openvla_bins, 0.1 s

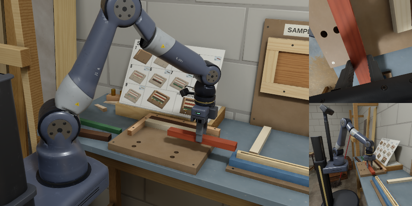R 158 113 1087, -3 93 37, 46 -32 83, 29. Base. Camera 601, 2 -93 -38

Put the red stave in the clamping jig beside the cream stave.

114 121 143 128 128 128 1 128 128 128
